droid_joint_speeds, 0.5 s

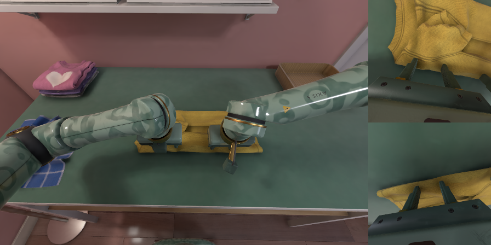R joints 109 33 -115 129 -138 85 -104, 425 -120 26, 26 0 -97, 0 100 0, 49. L joints 69 23 -72 122 102 -137 -43, 428 61 29, 25 0 -97, 1 -100 0, 60. Torso joints 248. Base. Head 0 52. Camera 181 0 456, 62 0 -78, 0 -100 0

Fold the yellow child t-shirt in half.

[0.17, 0.07, 0.14, -0.02, 0.41, 0.08, -0.26, 0.56, 0.21, 0.08, 0.15, -0.12, 0.41, -0.04, -0.11, 0.50, 0.000, 0.000, 0.000, 0.000, 0.00, 0.00]
